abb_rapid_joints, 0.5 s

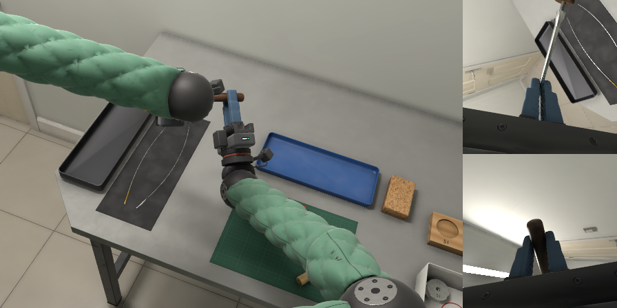R joints -52 116 24 109 110 65 89, 835 -466 251, 82 29 49, 37 37 -85, 18. L joints 126 -17 -116 77 -88 91 16, 763 -320 288, 60 44 -67, -68 -16 -72, 5. Torso joints 562. Camera 55 -527 1018, 63 3 -78, 16 -98 9
T_ROB_R: MoveAbsJ [-52.3,116.4,23.5,109.0,109.8,65.4,89.4], vmax, fine, tool0;
T_ROB_R: g_MoveTo 18.4;
T_ROB_L: MoveAbsJ [125.9,-17.3,-116.1,76.6,-88.2,90.9,15.6], vmax, fine, tool0;
T_ROB_L: g_MoveTo 4.7;
Set_torso [561.7];

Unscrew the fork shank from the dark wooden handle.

T_ROB_R: MoveAbsJ [-52.3,116.5,23.6,109.0,110.0,65.4,89.3], vmax, fine, tool0;
T_ROB_R: g_MoveTo 0.1;
T_ROB_L: MoveAbsJ [117.5,-12.3,-106.6,66.9,-71.9,94.7,7.5], vmax, fine, tool0;
T_ROB_L: g_MoveTo 0.0;
